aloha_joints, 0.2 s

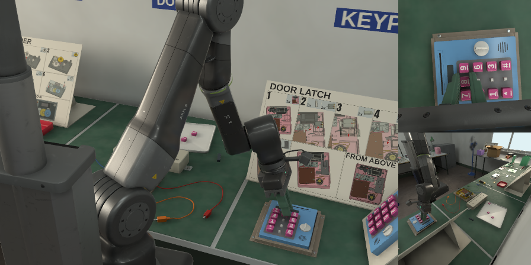R joints 30 42 113 -51 24 111, 386 -314 823, -2 -35 -94, -100 7 0, 16. Torso joints 425. Base. Camera -589 -344 1562, 85 23 -48, 27 -96 1
[0.518, 0.732, 1.969, -0.883, 0.419, 1.931, 0.14, 0.425, 0.000, 0.000, 0.000]

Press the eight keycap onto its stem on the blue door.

[0.520, 0.733, 1.971, -0.889, 0.418, 1.937, 0.28, 0.425, 0.000, 0.000, 0.000]
